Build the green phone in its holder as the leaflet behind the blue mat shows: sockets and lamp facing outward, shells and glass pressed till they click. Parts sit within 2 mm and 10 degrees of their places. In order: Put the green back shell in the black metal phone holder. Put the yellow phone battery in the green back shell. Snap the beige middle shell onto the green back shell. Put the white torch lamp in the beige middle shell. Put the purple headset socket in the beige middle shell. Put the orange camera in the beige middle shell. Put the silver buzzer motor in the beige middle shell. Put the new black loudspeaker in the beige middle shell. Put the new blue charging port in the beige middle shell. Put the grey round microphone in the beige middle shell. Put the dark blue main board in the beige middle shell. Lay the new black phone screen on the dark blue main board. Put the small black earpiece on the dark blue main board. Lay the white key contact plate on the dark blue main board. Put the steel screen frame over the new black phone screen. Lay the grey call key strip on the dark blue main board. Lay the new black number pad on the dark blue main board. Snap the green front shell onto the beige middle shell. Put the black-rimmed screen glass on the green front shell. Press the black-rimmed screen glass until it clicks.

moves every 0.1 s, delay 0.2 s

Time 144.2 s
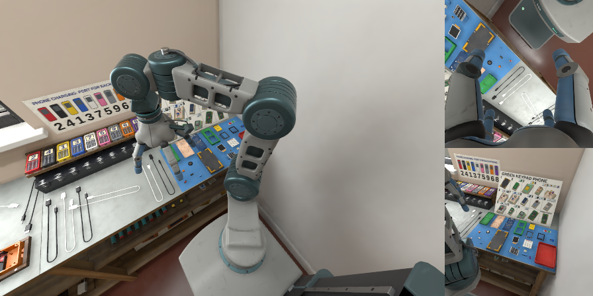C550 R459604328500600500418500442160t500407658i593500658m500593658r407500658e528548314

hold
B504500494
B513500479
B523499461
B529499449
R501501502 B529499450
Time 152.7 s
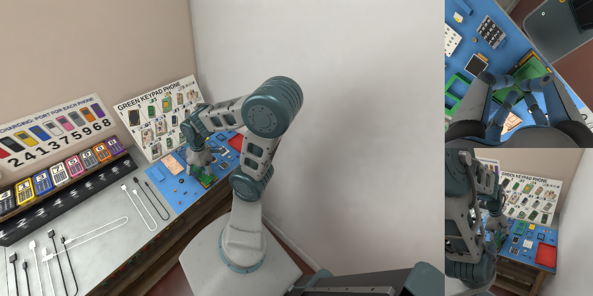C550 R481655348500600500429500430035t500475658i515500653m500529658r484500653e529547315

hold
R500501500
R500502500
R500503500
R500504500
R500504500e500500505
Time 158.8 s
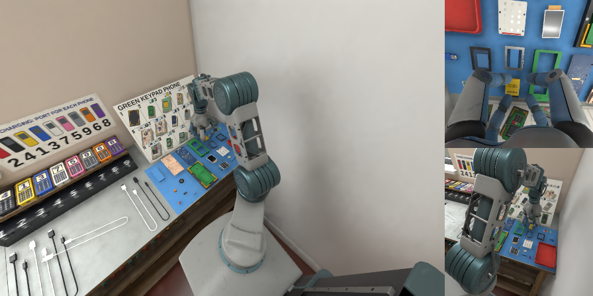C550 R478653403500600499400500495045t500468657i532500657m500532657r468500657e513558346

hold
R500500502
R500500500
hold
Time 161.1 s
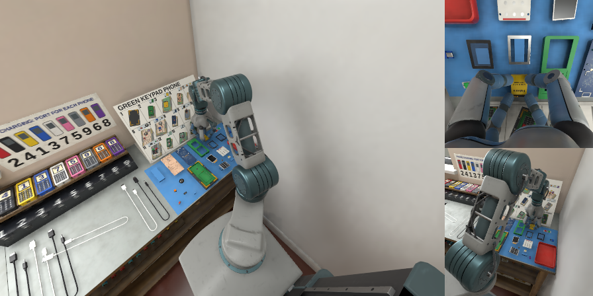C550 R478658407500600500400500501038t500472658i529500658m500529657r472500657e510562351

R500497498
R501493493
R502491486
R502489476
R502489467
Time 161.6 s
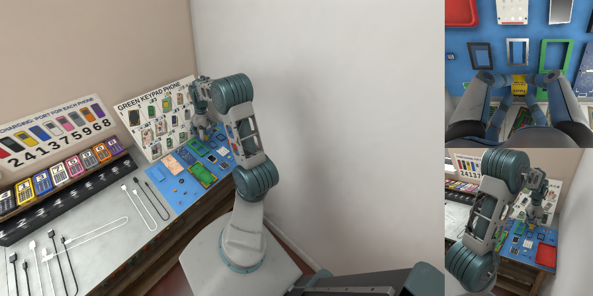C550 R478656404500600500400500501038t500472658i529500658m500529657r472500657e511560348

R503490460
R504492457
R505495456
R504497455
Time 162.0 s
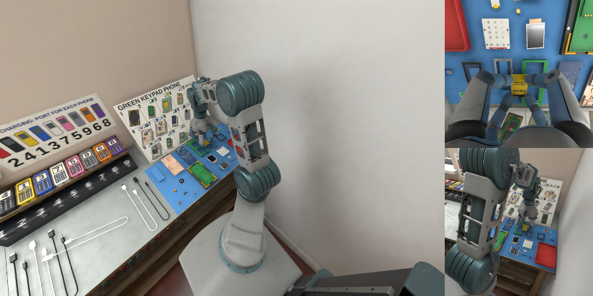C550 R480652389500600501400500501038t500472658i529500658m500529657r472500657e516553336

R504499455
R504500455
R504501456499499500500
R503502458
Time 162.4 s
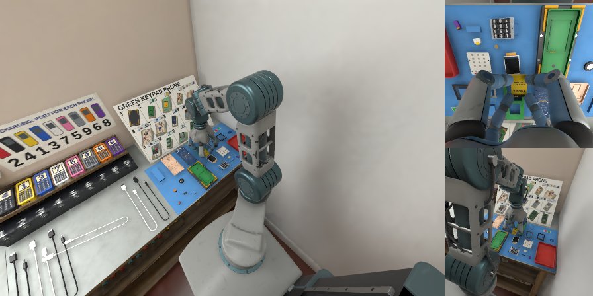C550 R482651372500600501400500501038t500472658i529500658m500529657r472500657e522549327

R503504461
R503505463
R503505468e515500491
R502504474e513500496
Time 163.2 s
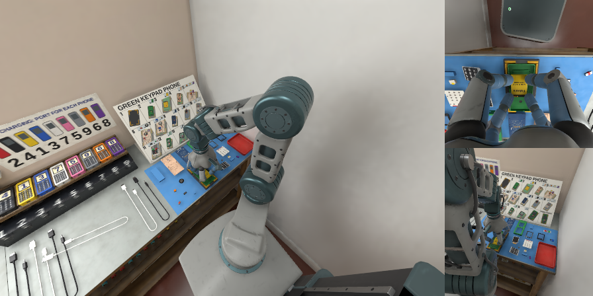C550 R484654345500600501400500500038t500472658i529500658m500529657r472500657e534547314

hold
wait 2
R500501500
R499503500
R499505500
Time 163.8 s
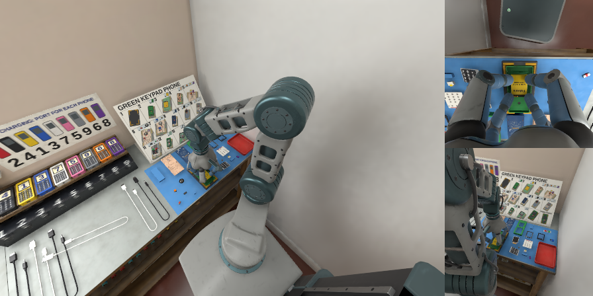C550 R484654344500600500400500500038t500472658i529500658m500529657r472500657e535547314

R500505500
R501503500
R500502500
hold
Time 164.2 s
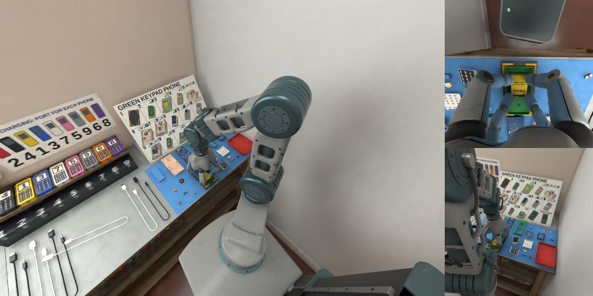C550 R484656344500600500400500500038t500472658i529500658m500529657r472500657e533547315

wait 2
Rt500503499
Rt500500499i498500499m500499499r500500499
Rt500498500i501500500m500501500r498500500
Rt500497500i502500500m500502500r497500500
Rt500497500
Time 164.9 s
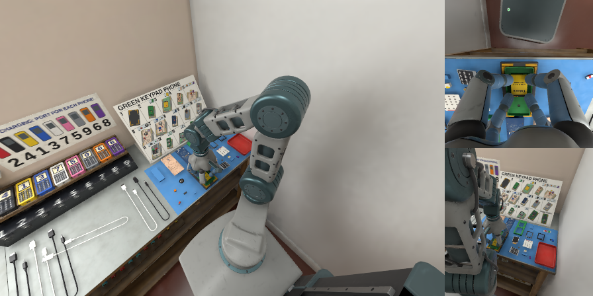C550 R484657344500600500400500500038t500472657i529500657m500529657r472500657e533547315

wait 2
Rt500498500
R500499500t500497501
R500497500m500502501r498500501
R500494500t500499500
R500491500t500501500m500501500r499500500
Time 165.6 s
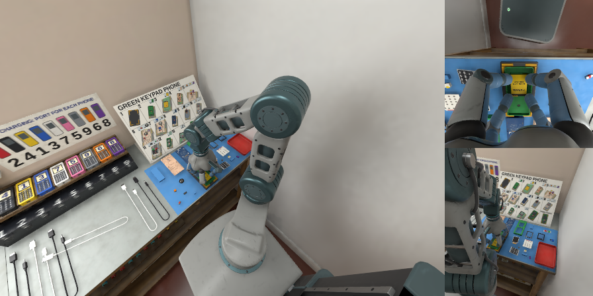C550 R484657344500600500400500500042t500469657i531500657m500530657r470500657e533547315

R500491500m500499500r501500500
R500493500m500499500r501500500
R500495500
hold
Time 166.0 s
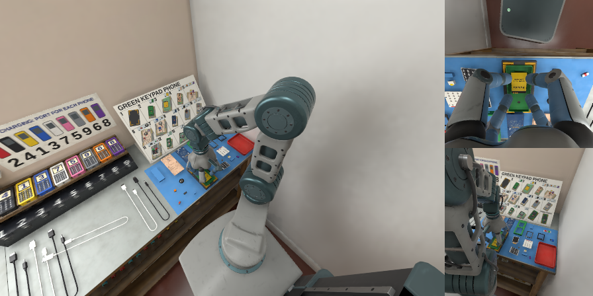C550 R484653344500600500400500500044t500468658i531500657m500532658r468500658e535547314

hold
hold
R496499502
R490498505
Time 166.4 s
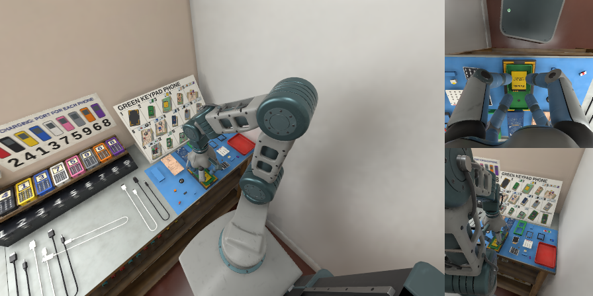C550 R484652344500600500400500500043t500469658i531500657m500531658r469500658e536547313

R480497509
R472496512
R464495515
R460496517t500495500i506500500m500506500r494500500
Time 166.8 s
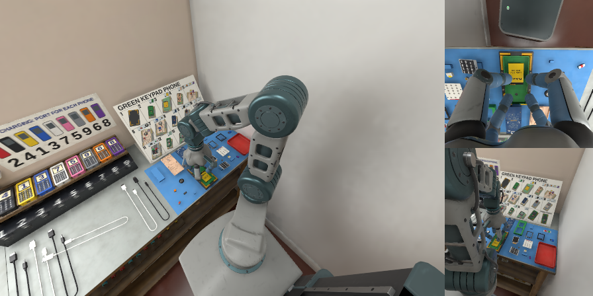C550 R478651346500600500400500500043t500469658i531500657m500531658r469500658e532547315

R458498518t500494500m500507500r493500500
R458501518501501501500t500496500m500505500r495500500
R460504517t500491500i509500500m500509500r491500500
R463506516
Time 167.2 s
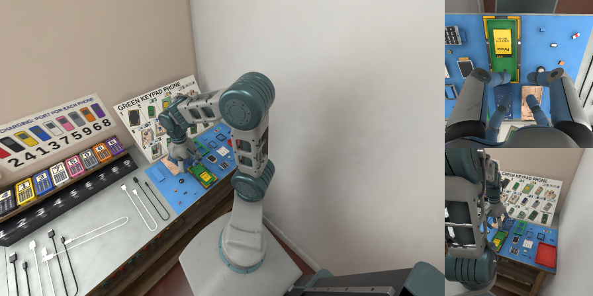C550 R461650353501600499400501500053t500464658i536500657m500536658r464500658e517549322

R468507513
R475507511
R483505507
R490504505
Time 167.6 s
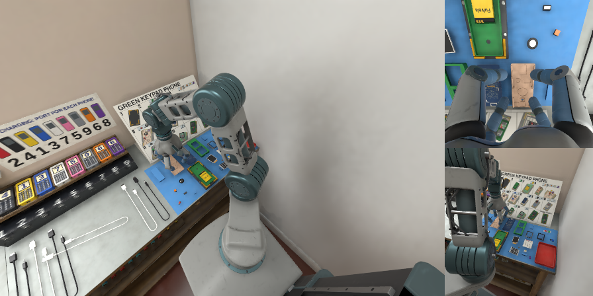C550 R446652360500600500400500501068t500456658i543500658m500543658r457500658e503552328

R495502502
R499500501500500500500
hold
R500500500
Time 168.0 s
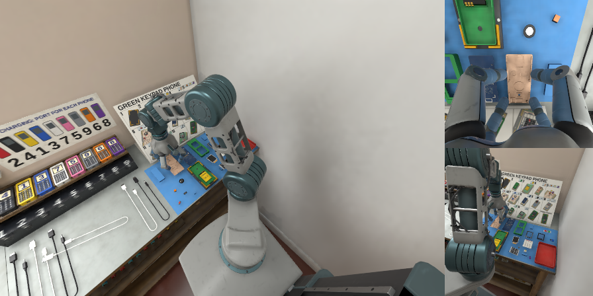C550 R442654361500600500400500501068t500456658i544500658m500544658r456500658e497554330

hold
R500502500
R500505500
R500508500
R501509500
R501507500
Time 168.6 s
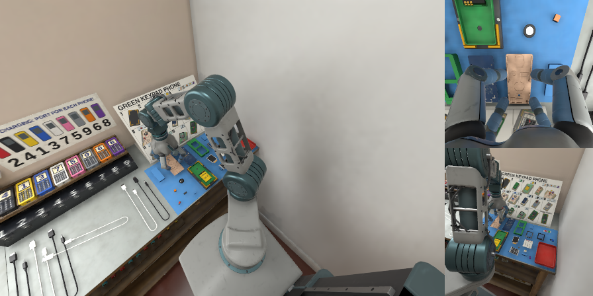C550 R442655362500600500400500501068t500456658i544500658m500544658r456500658e497554330

R500504500
hold
hold
Rt500506500i495500500m500494500r506500500
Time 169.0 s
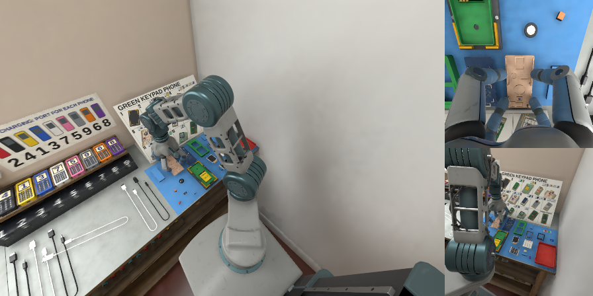C550 R442658361500600500400500501068t500456658i544500658m500544658r456500658e496555331

hold
Rt500506500i495500500m500494500r506500500
Ri499500500m500498500r502500500
Rt500504499i495500499m500493498r506500498
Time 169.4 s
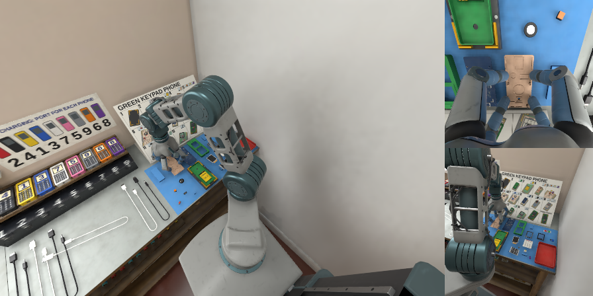C550 R442658362500600500400500501061t500460658i541500658m500540658r460500658e496555331

Ri494500498
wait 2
R500499500
R501497500
R502493499
R504490498
R511488496
R519487493
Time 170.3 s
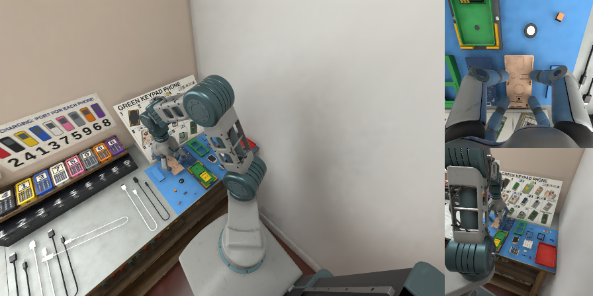C550 R443656361500600500400500501061t500460658i541500658m500540658r460500658e497554331

R529488489
R536491486
R540495485
R541498485
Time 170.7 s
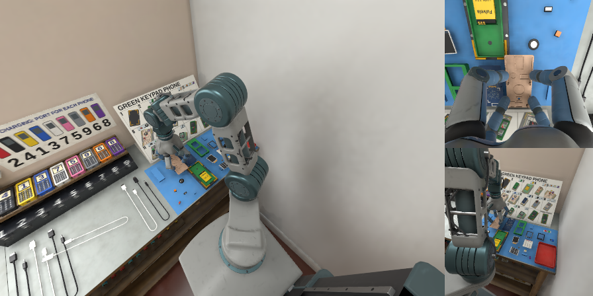C550 R453651358500600500400500501061t500460658i541500658m500540658r460500658e509550325

R540501485
R538504486
R532505488
R526505491
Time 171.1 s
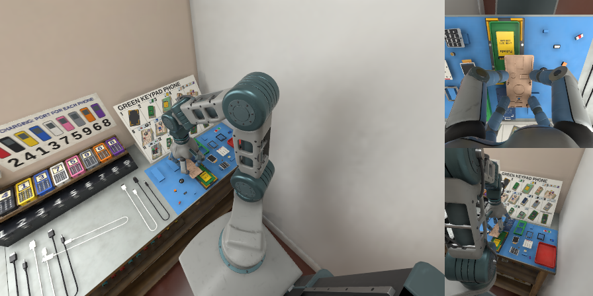C550 R468650352500600501400500501061t500460658i541500658m500540658r460500658e521548320

R518504493
R511503496
R504502498
hold
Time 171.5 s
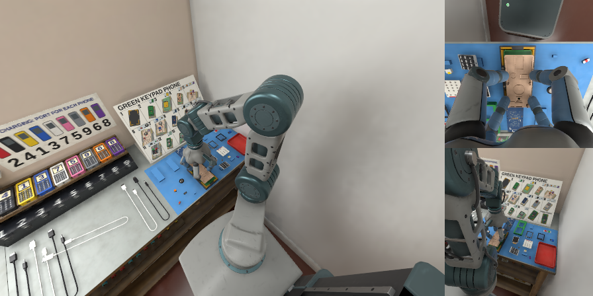C550 R480652348500600500400500501061t500460658i541500658m500540658r460500658e531547316

R500500500
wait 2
R500501500
R500502500
R500504500
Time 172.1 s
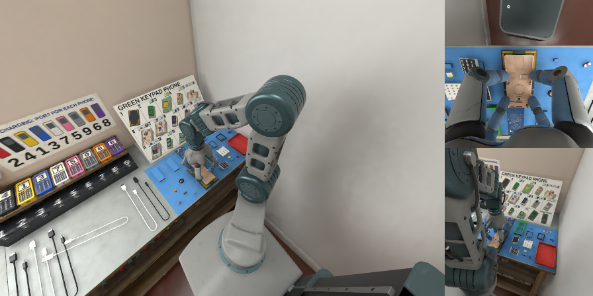C550 R480653348500600500400500501061t500460658i541500658m500540658r460500658e531547316

R500504500
R500503500
R500502500
hold
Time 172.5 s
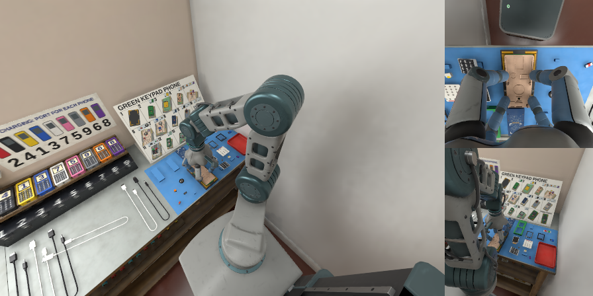C550 R480654348500600500400500501061t500460658i541500658m500540658r460500658e530547316

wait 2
R500501500
R500502500
R500504500
R500506500
R500508500
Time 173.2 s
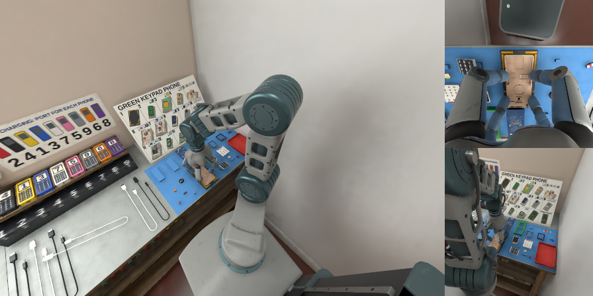C550 R480655348500600500400500501061t500460658i541500657m500540658r460500658e529547316

R500509500
R500510500
hold
hold
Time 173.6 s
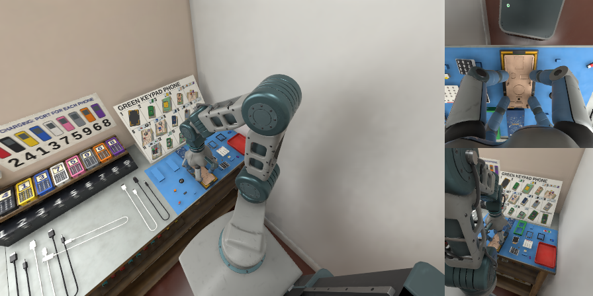C550 R480655348500600500400500501061t500460658i541500657m500540658r460500657e529547317

R501508500
R501506500
R501503500
R500500500
R500498500
R500497500
hold
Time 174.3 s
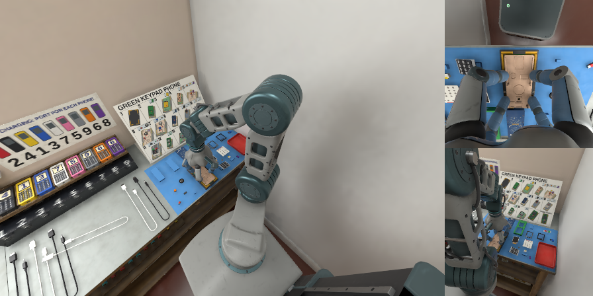C550 R480655348500600500400500501061t500460658i541500657m500540658r460500657e529547316

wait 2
R500499500
Rt500502499i496500499m500496499r504500499
Rt500499500i499500500m500500499r500500499
Rt500497500i502500500m500502500r497500500
Rt500497500m500503500
hold
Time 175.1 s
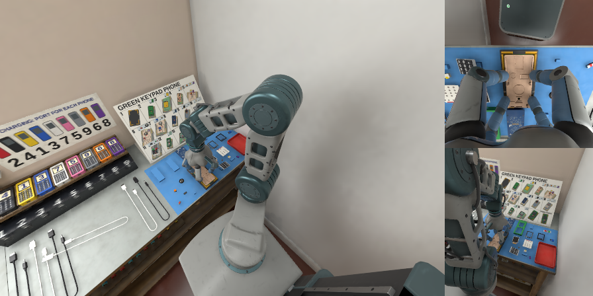C550 R480655348500600500400500501061t500460658i541500657m500540658r460500657e530547316

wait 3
R500499500
R500496500
R500493500
R501490500
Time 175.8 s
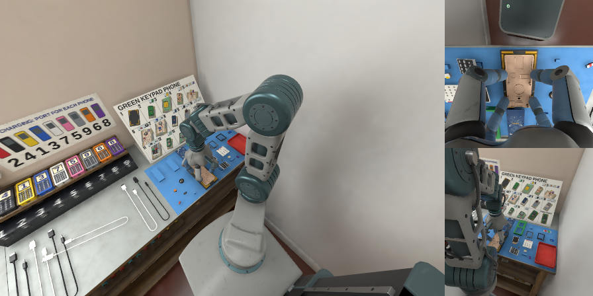C550 R480655348500600500400500501067t500457658i543500657m500543658r457500657e530547316

R501491500
R500494500
R499497500
hold
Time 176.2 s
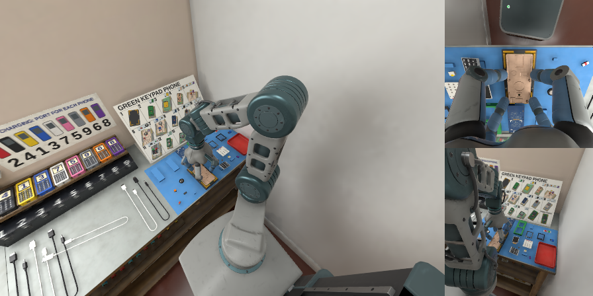C550 R480651348500600500400500501067t500457658i543500657m500543658r457500657e532547315

hold
hold
R504499503501499501500t500513500i488500500m500488500r512500500
R509498507502499502500m500487500
R516497513504499505500t500513500i488500500m500487500r512500500
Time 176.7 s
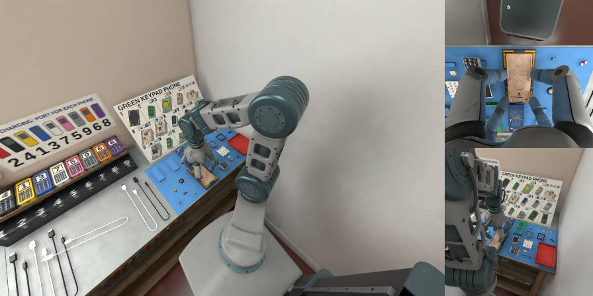C550 R480650348500600500400500501066t500458658i542500657m500543658r458500658e533547314

R523496518505498506500t500513500i488500500m500487500r513500500
R530496523506497508500t500511500i488500500m500487500r512500500e528500486
R533497526508497509500t500506500i490500500m500494500r507500500e528500486
R534499527509497509500t500503500i495500500m500494500r506500500
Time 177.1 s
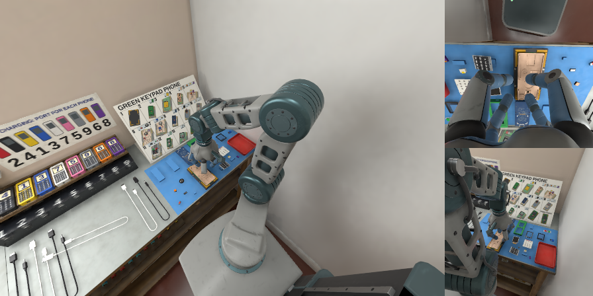C550 R488649354493600506400493498032t500476658i527500658m500527658r473500658e542547310

R533502527508497508500t500504498i497500498m500496498r504500498
R531507525508497508500t500507497i494500496m500491496r508500496
R528511522507497507500t500501500i499500500m500499500r501500500
R523512518506498506500t500498501e508502505
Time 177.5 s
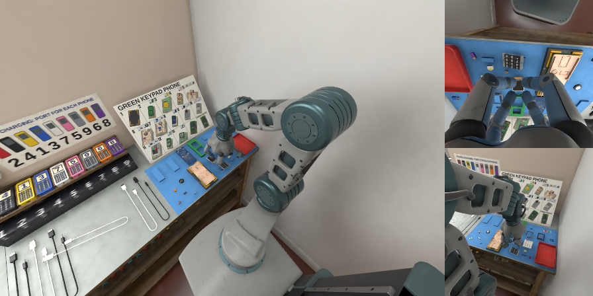C550 R501649366480597516402481492018t500482657i519500657m500519657r481500657e549547305

R518512515505499505500e508503508
R513509510504499503500
R507505506503499502500
R503503503
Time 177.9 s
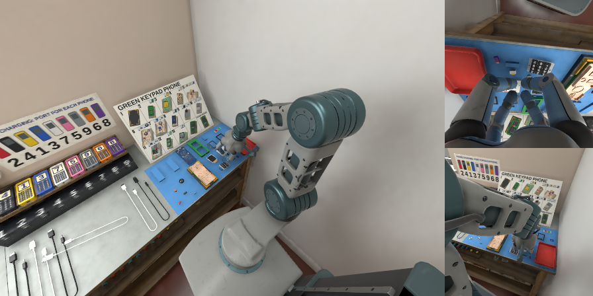C550 R510654373472593523404474487017t500482657i519500657m500518657r481500657e551548307

hold
hold
hold
R500502500
